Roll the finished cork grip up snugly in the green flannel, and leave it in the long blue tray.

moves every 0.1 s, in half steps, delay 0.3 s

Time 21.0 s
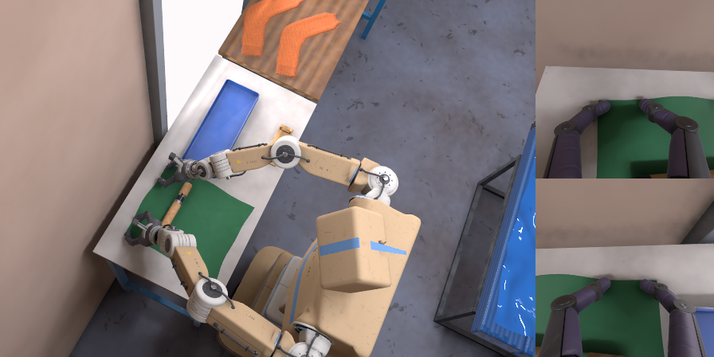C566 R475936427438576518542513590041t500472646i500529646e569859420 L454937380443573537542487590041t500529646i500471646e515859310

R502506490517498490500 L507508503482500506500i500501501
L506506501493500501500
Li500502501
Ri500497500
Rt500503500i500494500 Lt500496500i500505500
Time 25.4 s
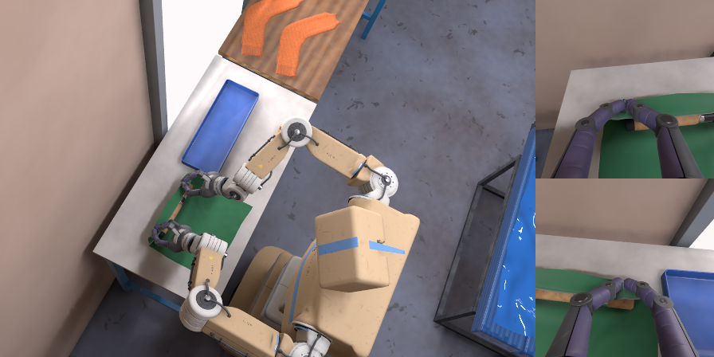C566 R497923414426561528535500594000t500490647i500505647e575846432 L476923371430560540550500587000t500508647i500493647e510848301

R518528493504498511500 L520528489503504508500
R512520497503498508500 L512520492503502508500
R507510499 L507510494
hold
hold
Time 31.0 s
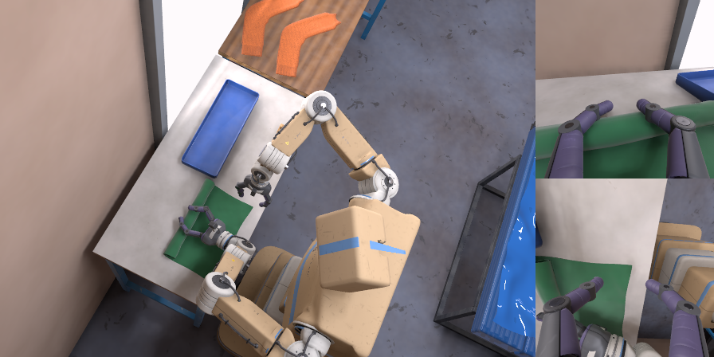C566 R550923404496599490591500459059t500462646i500537647e589834446 L500931389421521558558496581032t500524646i500476646e521871315

L461476501
L433490504500498500500i500501500
L419508502
L423522497500498500500e497498497
L449528498e503512499
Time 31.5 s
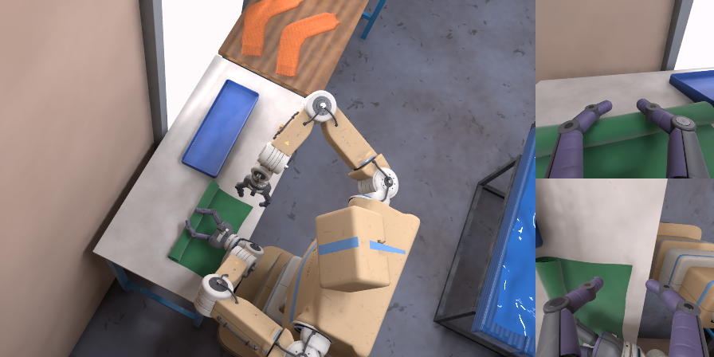C566 R550923404496599490591500459059t500462646i500537647e589834446 L499928387421521558558496581034t500525646i500475647e518868313

L477526497
R503498497 L495516496
L502506496
hold
hold
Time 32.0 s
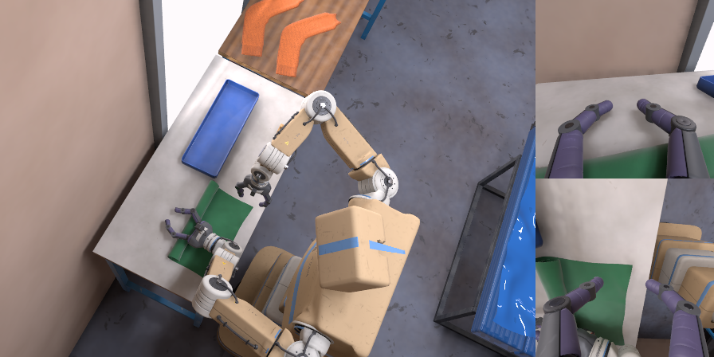C566 R550923404496599490591500459059t500462646i500537647e589834446 L485934388420521556557496582033t500525646i500475647e519869313

L501498498
L506498496
L519498491
L538498482t500499500
L558496471
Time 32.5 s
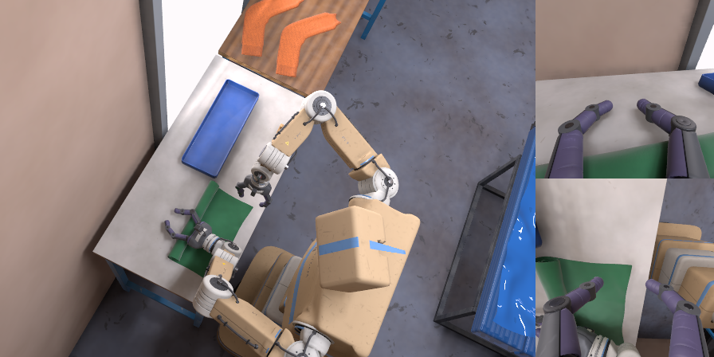C566 R550923404496599490591500459059t500462646i500537647e589834446 L485934388420521556557496582033t500525646i500475647e519869313

L575494462497500501500
L583494459497500501500
L585492458498500499500
L588492457498500499500
L583492459498500499500
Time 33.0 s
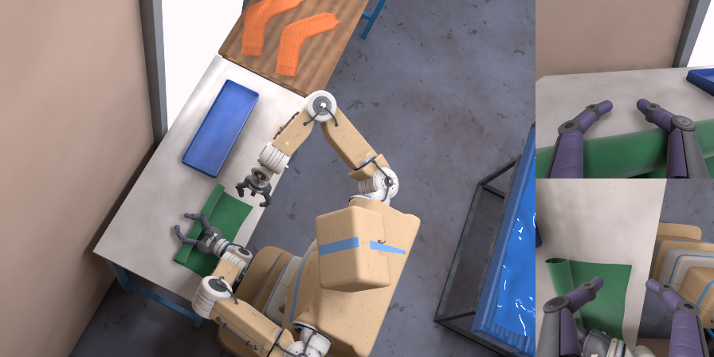C566 R550923404496599490591500459059t500462646i500537647e589834446 L500932381421523556557496582033t500525646i500476647e518870311

L565492469
L544490478500500500500
L519480491
L487476499t500501500e488478493
L452482506502506501500
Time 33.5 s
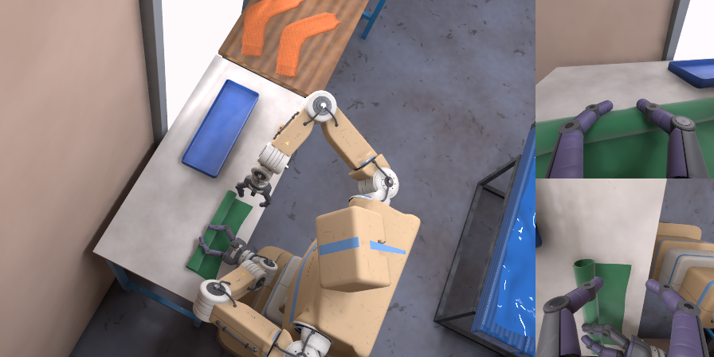C566 R550923404496599490591500459059t500462646i500537647e589834446 L517930373421524556557496582032t500525646i500476646e519875311

L430500507504512500500
L421516506504514500500
L432526501503512499500
L459528500
L486524498
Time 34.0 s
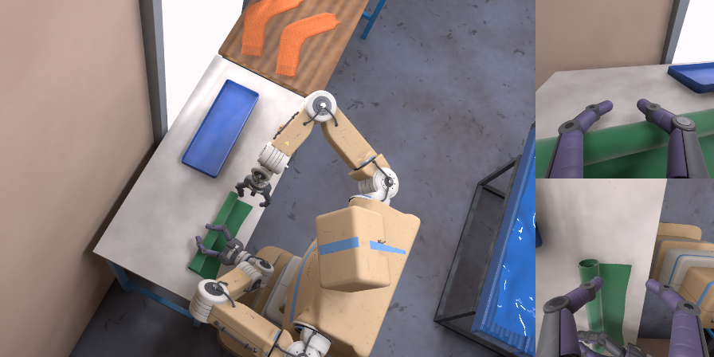C566 R550923404496599490591500459059t500462646i500537647e589834446 L508929374424523561561494579033t500525646i500476646e516863311

L499512497
hold
Lt500499500
hold
R499498493 L506500496
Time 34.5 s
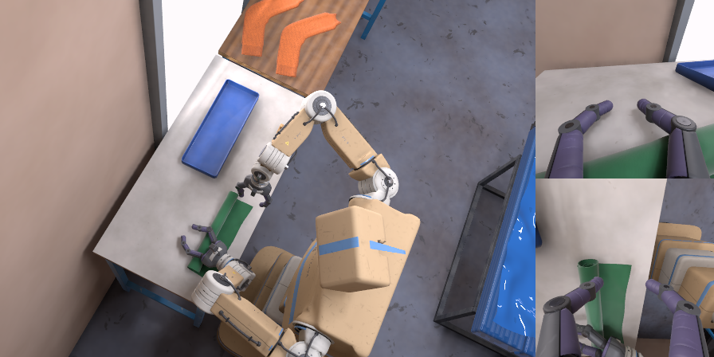C566 R550923404496599490591500459059t500462646i500537647e589834446 L500934374427523564565493576033t500526646i500476646e518862314

R494498482 L517500490
R490498472 L531500483500500500500
R486500461 L550498474498500499500e493530486
R483500454 L564496468498502499500e492540477
R480502446 L571492465498502499500e493546480
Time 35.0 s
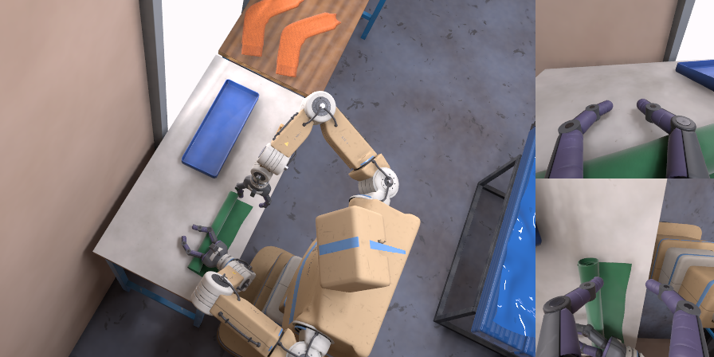C566 R549923402496599490591500459059t500462646i500537647e587834444 L502934374427524564564493576033t500525646i500476646e518862313

R479502443 L571492465e500544480
R478502440 L569492466497500501500e504542486
R478500445 L562492472
R481500448 L553492477500500500500
R484500456 L541494481500500500500
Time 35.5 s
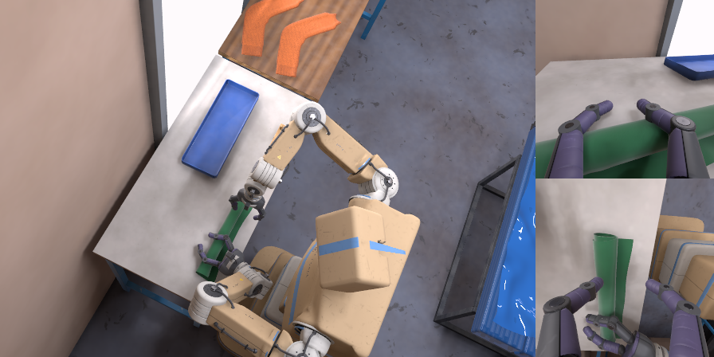C566 R544924390496599490591499459059t500462646i500537647e578835434 L518932366428527564565492576033t500525646i500476646e516873307

R488502462 L528496486
R492500473 L518498493
R496498485
hold
Lt500501500
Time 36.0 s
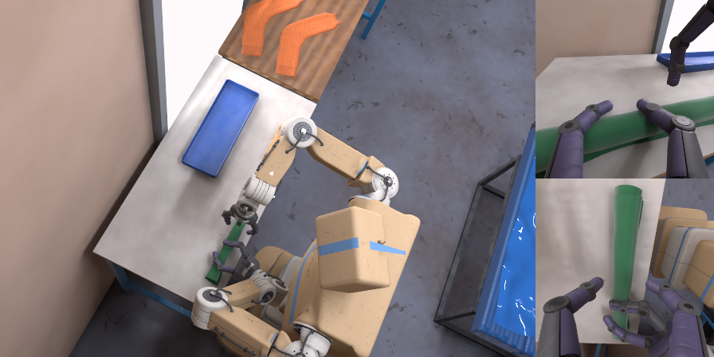C566 R539925378496599490591499459059t500462646i500537647e573836424 L527931361428528564564492576032t500525646i500476646e517878306

hold
hold
hold
R504498502 Li500499500
hold
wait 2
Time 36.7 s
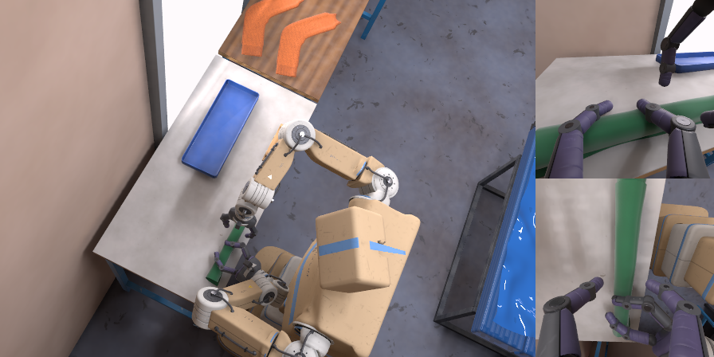C566 R539925377496599490591500459059t500462646i500537647e573836424 L528931361428527564564492576033t500525646i500476646e518879307

R500506496502502501500
R498516490
R498526488500502500500
R499530491500502500500
R501530494 Li500500501
R500528496 Lt500502501
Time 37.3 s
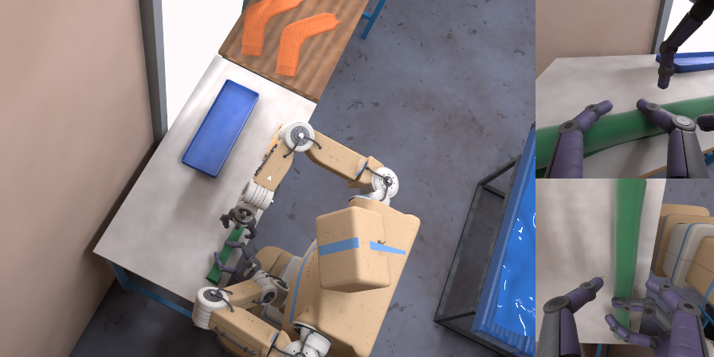C566 R538928376496599491591500458059t500462646i500537647e571839422 L528931361428527564564492576033t500525646i500475646e518879307

R501522498
R503516499
hold
Lt500501500
Li500500499
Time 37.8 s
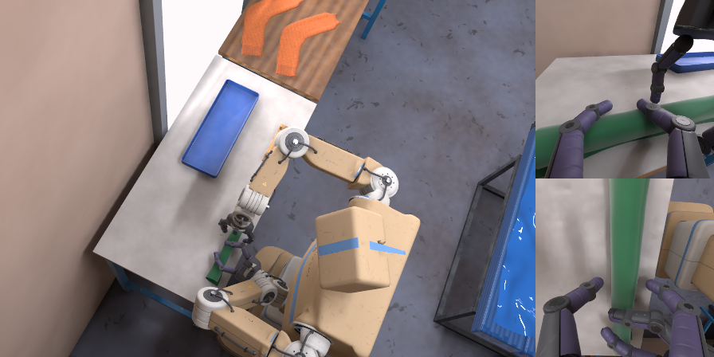C566 R538935375496599491590500457059t500462646i500537647e570844421 L528931361428527564564492576033t500525646i500475647e518879307

R500498500
Li500500499
Lt500501500
Rt500505500i500495500 L501498498
R501496494 L490488498
R498496488t500505500i500495500 L476476496
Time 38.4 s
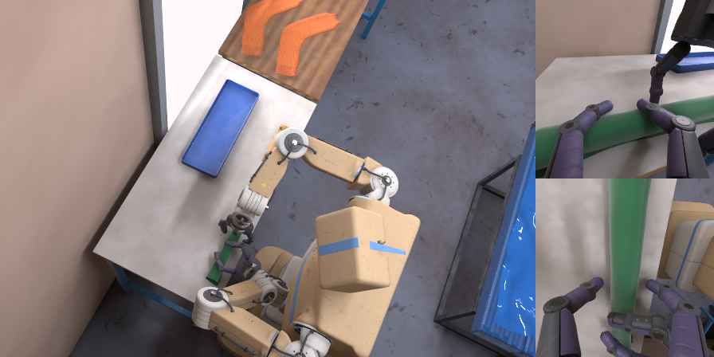C566 R538936375496599491590500457059t500462646i500537647e570844421 L528931361428527564564492576032t500525646i500476646e518879307

R493498480t500505500i500495500 L449466493500498500500
R491498476t500505500i500495500 L428464491501498498500t500499500
R494498482t500505500i500495500 L412460482502494494500
Rt500505500i500495500 L405458472502488490500
Rt500505500i500495500 L406458466504482486500e465448409
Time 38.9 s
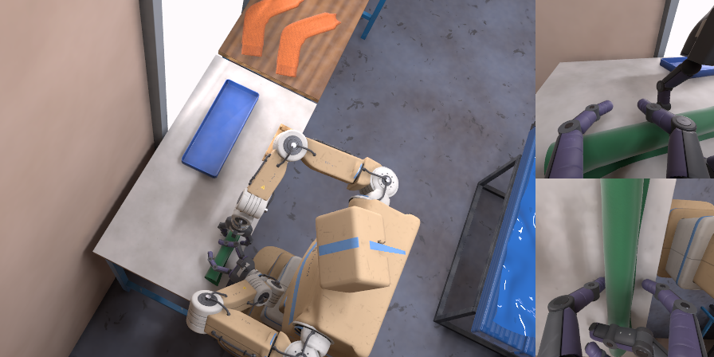C566 R536936372496599491590500457044t500470646i500530647e569844417 L518926360428528563564491576033t500526646i500476646e512870301

Rt500505500i500495500 L413462465504480485500e470470402
Rt500506500i500495500 L429466467506480485500
Rt500506500i500495500 L446470473506482487500
Rt500506500i500494500 L467478481505486489500
Rt500502499 L481486488503490493500
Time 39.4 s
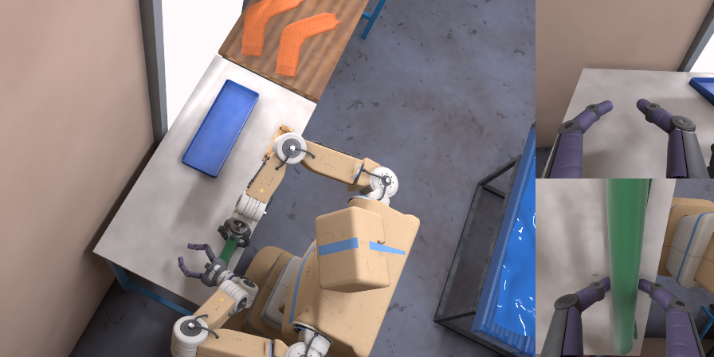C566 R536936371496599491590500457032t500476647i500525647e569844417 L495917352423535554551482584033t500525646i500476646e504860279

Rt500506498i500492498 L494490498
R502498501t500512496i500484495 L500494500
Rt500517494i500477491
Rt500517494i500476491
L504496502
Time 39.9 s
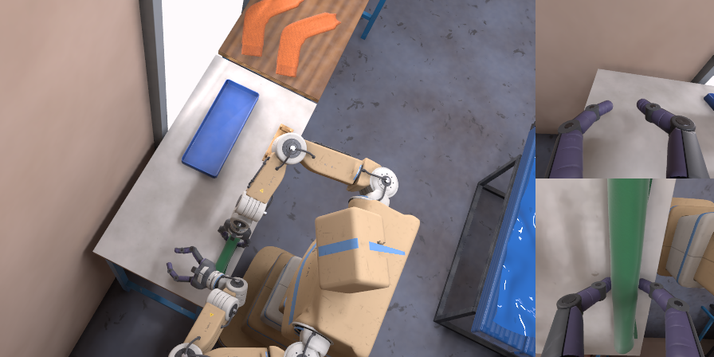C566 R536936371496599491590500457030t500478647i500525648e569844417 L489914349421538548543477587033t500525646i500476646e504865268

hold
hold
hold
hold
hold
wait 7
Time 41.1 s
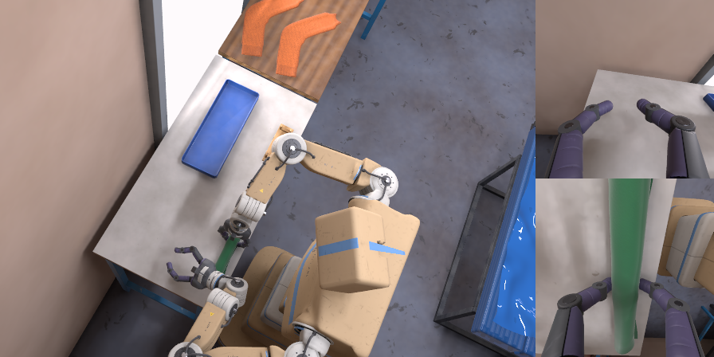C566 R536936370496599491590500457029t500479646i500525648e568844417 L489914349421538549543477587033t500525646i500476646e504865268

hold
hold
hold
hold
hold
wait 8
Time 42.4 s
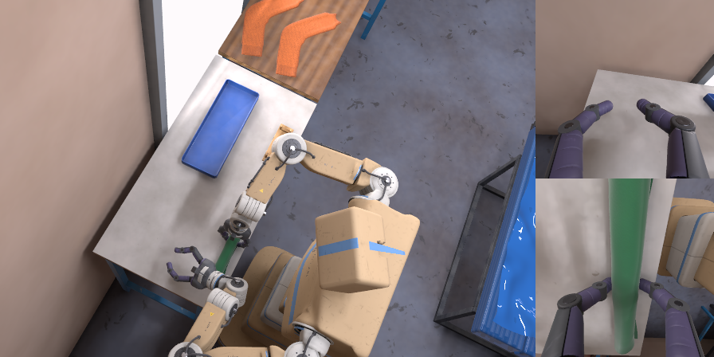C566 R536936370496599491590500457029t500479646i500525648e568844417 L489914349421538549543477587033t500525646i500476646e504865268

R502484505
R502466510
R502446516e512460514
R501436522
R499438537499500502500
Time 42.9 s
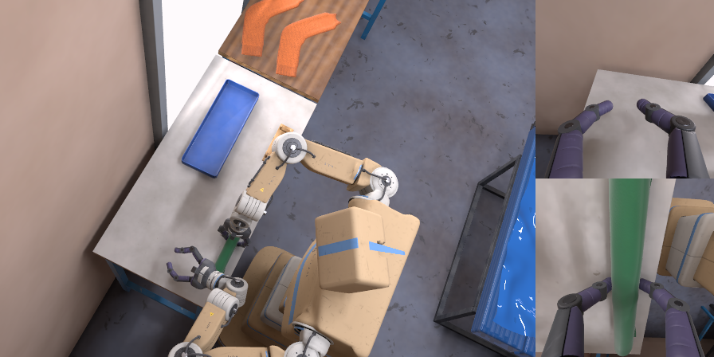C566 R536933371496599491590500457029t500479646i500525648e569842418 L489914349421538549543477587033t500525646i500476646e504865268

R499450554501498503500
R497468577502498505500
R494484595504500506500
R494492606503500508500
R495492604503500508500
